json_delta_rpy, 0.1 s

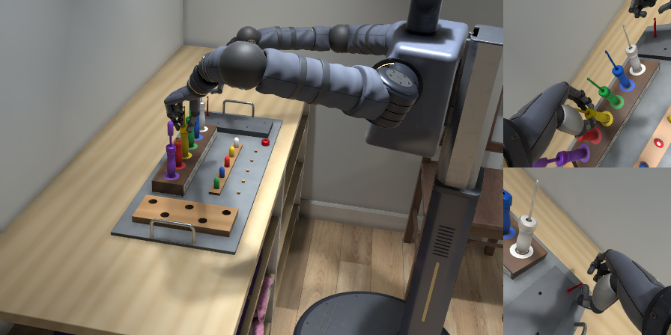R 689 -155 102, 11 5 -99, 89 44 12, 13, tips 18 27 106, 17 67 108, 6 43 74, -10 40 66, -22 39 60. L 599 154 141, 0 4 -100, -97 24 1, 16, tips 15 -31 124, 25 -61 126, 6 -62 125, -10 -41 57, -22 -42 51. Base. Camera -102 1437 854, 32 -81 -50, -92 -39 5

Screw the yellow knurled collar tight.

{"left": {"rotation": {"roll": -0.2, "pitch": 0.0, "yaw": -7.1}, "grip": 0.01, "middle": {"middle_x": 0.3, "middle_y": -0.9, "middle_z": 1.1}}}
